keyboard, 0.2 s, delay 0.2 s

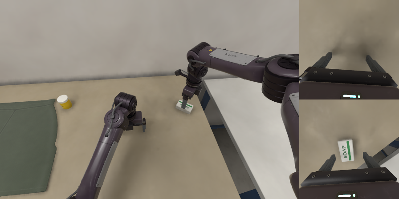R 203 581 499, 0 100 0, 57 0 82, 88. L -89 617 341, 0 100 0, 100 0 10, 110. Base. Head -6 49. Camera 843, 0 75 66, 100 0 0

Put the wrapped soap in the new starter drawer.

R> w1
